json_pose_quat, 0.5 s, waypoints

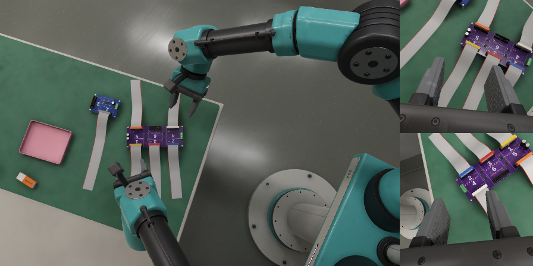R 705 -78 133, -6 73 -68, 100 4 -4, 49. L 736 144 145, 58 -44 -68, -67 -74 -9, 54. Camera 559 91 946, 8 -15 -99, -88 -47 0
{"right": {"position": [0.705, -0.078, 0.133], "rotation": [0.303, -0.642, -0.653, -0.264], "gripper": 0.049}, "left": {"position": [0.736, 0.144, 0.145], "rotation": [0.105, 0.850, -0.347, 0.383], "gripper": 0.054}}

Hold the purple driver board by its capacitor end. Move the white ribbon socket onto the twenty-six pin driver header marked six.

{"right": {"position": [0.715, -0.027, 0.085], "rotation": [0.330, -0.467, -0.797, -0.196]}, "left": {"position": [0.802, 0.108, 0.084], "rotation": [0.193, 0.796, -0.468, 0.331]}}
